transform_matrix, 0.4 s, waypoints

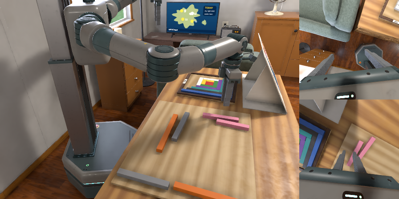R 655 -401 85, 0 0 -100, -10 -99 0, 30. L 433 360 293, 0 0 -100, 0 -100 0, 128. Base. Camera 276 -1203 595, 5 86 -51, 100 -7 -3
right matrix: 0.995 -0.102 -0.003 0.655 -0.102 -0.995 0.001 -0.401 -0.003 -0.001 -1.000 0.085; gripper: 0.030
left matrix: 1.000 0.001 -0.002 0.433 0.001 -1.000 0.000 0.360 -0.002 0.000 -1.000 0.293; gripper: 0.128
base: 0.000 0.000 0.000

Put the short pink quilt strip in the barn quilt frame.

right matrix: 0.881 -0.472 -0.002 0.666 -0.472 -0.881 0.002 -0.487 -0.003 -0.001 -1.000 0.076
left matrix: 1.000 0.001 -0.001 0.433 0.001 -1.000 0.001 0.360 -0.001 -0.001 -1.000 0.293
